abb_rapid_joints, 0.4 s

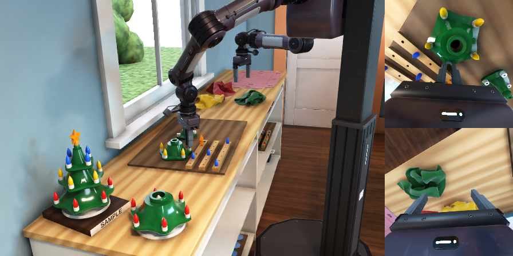R joints 29 6 14 63 -35 -93 19, 581 -310 165, 0 0 -100, 0 100 0, 110. L joints 48 58 -89 81 -51 -15 -8, 404 352 54, 0 0 -100, 90 -44 0, 12. Torso joints 890. Base. Camera -494 1368 626, 61 -71 -35, -77 -64 -4
T_ROB_R: MoveAbsJ [29.0,6.0,14.0,63.1,-34.6,-92.9,19.5], vmax, fine, tool0;
T_ROB_R: g_MoveTo 110.0;
T_ROB_L: MoveAbsJ [48.3,57.7,-89.2,81.3,-51.4,-15.4,-8.0], vmax, fine, tool0;
T_ROB_L: g_MoveTo 11.7;
Set_torso [890.1];
Set_base [0.0,0.0,0.0];

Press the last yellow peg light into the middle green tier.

T_ROB_R: MoveAbsJ [29.2,6.1,13.8,62.7,-34.5,-92.8,19.5], vmax, fine, tool0;
T_ROB_L: MoveAbsJ [48.2,56.4,-90.3,79.3,-50.0,-14.9,-8.5], vmax, fine, tool0;
T_ROB_L: g_MoveTo 0.0;
